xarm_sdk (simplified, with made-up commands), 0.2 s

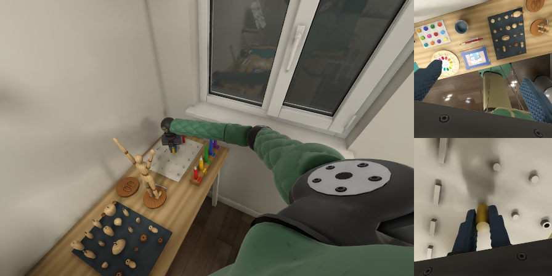R 852 -325 825, 0 0 -100, -53 -85 0, 17. L 563 310 1550, 0 0 -100, 0 -100 0, 110. Base. Head -37 43. Camera 131 -48 1652, 58 -43 -69, -60 -80 1
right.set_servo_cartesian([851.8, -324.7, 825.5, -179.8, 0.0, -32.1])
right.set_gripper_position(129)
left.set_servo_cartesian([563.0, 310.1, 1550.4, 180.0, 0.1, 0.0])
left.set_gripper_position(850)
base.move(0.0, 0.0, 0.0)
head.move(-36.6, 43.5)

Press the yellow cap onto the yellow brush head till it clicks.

right.set_servo_cartesian([843.6, -323.3, 864.9, -179.8, 0.1, -32.0])
right.set_gripper_position(0)
left.set_servo_cartesian([562.7, 310.0, 1550.6, 180.0, 0.2, 0.0])
